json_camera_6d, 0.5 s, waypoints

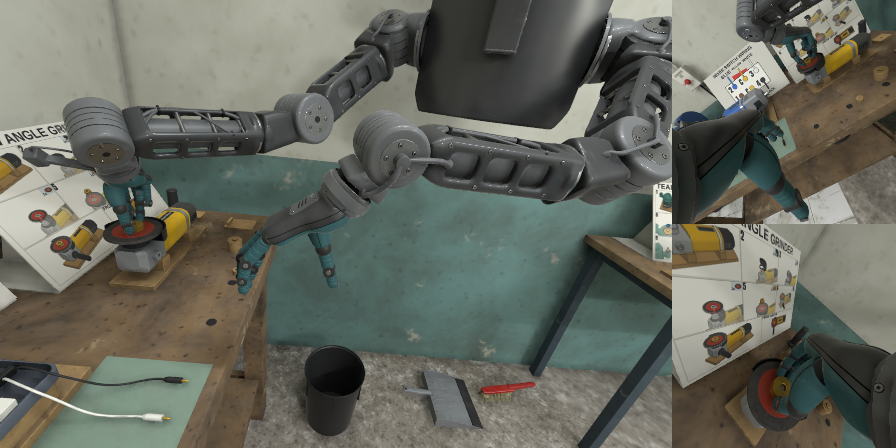R -399 -3 606, -12 88 46, -30 -47 83, 29, tips 12 23 124, 23 66 125, 5 68 125, -10 43 56. L -63 76 440, -10 90 43, 99 7 8, 96, tips 15 12 123, 21 -106 124, 4 -106 125, -13 -107 122. Base. Camera 427, 10 -90 -43
{"right": {"position": [-0.399, -0.003, 0.606], "rotation": [-0.946, 0.040, -0.322, -0.302, -0.470, 0.829], "gripper": 0.029, "thumb": [0.012, 0.023, 0.124], "index": [0.023, 0.066, 0.125], "middle": [0.005, 0.068, 0.125], "ring": [-0.010, 0.043, 0.056]}, "left": {"position": [-0.063, 0.076, 0.440], "rotation": [-0.038, -0.432, 0.901, 0.995, 0.070, 0.076], "gripper": 0.096, "thumb": [0.015, 0.012, 0.123], "index": [0.021, -0.106, 0.124], "middle": [0.004, -0.106, 0.125], "ring": [-0.013, -0.107, 0.122]}, "base": [0.000, 0.000, 0.000]}

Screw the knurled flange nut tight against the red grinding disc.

{"right": {"position": [-0.398, -0.001, 0.606], "rotation": [-0.478, 0.333, -0.813, -0.867, -0.325, 0.377], "gripper": 0.042, "thumb": [0.015, 0.017, 0.125], "index": [0.023, 0.074, 0.125], "middle": [0.006, 0.074, 0.125], "ring": [-0.010, 0.040, 0.063]}, "left": {"position": [-0.063, 0.076, 0.440], "rotation": [-0.038, -0.432, 0.901, 0.995, 0.070, 0.076], "gripper": 0.096, "thumb": [0.015, 0.012, 0.123], "index": [0.021, -0.106, 0.124], "middle": [0.004, -0.106, 0.125], "ring": [-0.013, -0.107, 0.122]}, "base": [0.000, 0.000, 0.000]}
